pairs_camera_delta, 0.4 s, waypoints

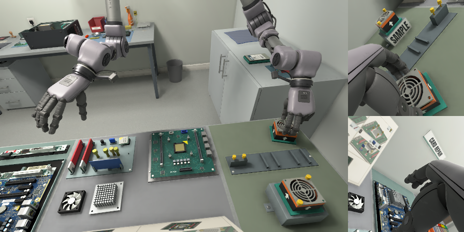R -310 18 522, -25 91 34, -32 25 -92, 96, tips 15 -12 123, 26 105 124, 5 106 125, -16 106 122, -40 102 103. L 409 31 652, 7 75 66, 26 -65 71, 61, tips 15 -9 124, 24 -85 126, 5 -84 126, -12 -43 55, -28 -40 51. Base. Camera 536, -7 -75 -65

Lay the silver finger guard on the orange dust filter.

R: position x=+0 y=+0 z=+0 | L: position x=+1 y=+3 z=+1 rotation rx=-0.4 ry=+0.7 rz=+0.0 grip=-14 thumb thumb_x=+1 thumb_y=-15 thumb_z=-1 index index_x=-1 index_y=+7 index_z=+0 middle middle_x=+0 middle_y=+8 middle_z=-1 ring ring_x=+0 ring_y=+0 ring_z=+0 little little_x=+0 little_y=+0 little_z=+0 | base forward=+0 left=+0 turn_left=+0.0
